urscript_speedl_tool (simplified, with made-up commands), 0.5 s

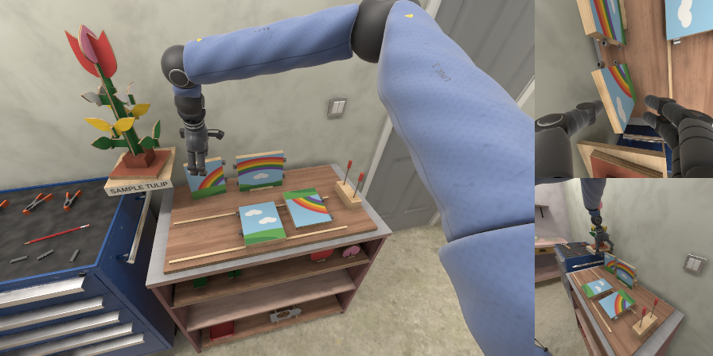R -239 462 664, -11 95 29, -2 29 -96, 65, tips 0 -45 177, 15 43 178, -15 43 178. Base. Head -9 39. Camera 687, 0 63 78, 100 0 0

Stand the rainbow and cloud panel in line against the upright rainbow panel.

speedl(in_tool([-0.016, -0.067, -0.003, -0.44, 0.10, -0.52]), a=5)
rq_move(146)
set_thumb([0.000, 0.000, 0.000])
set_index([0.000, 0.000, 0.000])
set_middle([0.000, 0.000, 0.000])
set_base([0.000, 0.000, 0.000])
set_head([0.00, 0.00])
